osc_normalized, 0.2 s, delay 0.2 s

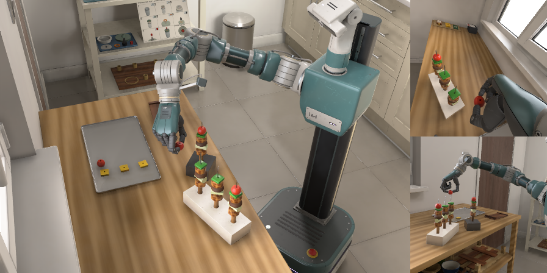R 597 -205 963, -13 22 -97, 92 38 -4, 12, tips 17 28 107, 18 65 108, 6 44 65, -10 42 59, -22 40 53. Base. Camera 1335 469 1820, -61 -48 -63, -63 78 2

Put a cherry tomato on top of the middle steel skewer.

[0.004, 0.237, 0.041, 0.060, 0.010, -0.041, 1.00, 0.000, 0.000, 0.000, 0.000, 0.000, 0.000, 0.000, 0.000, 0.000, 0.000, 0.000, 0.000, 0.000, 0.000, 0.000, 0.000, 0.000, 0.000]
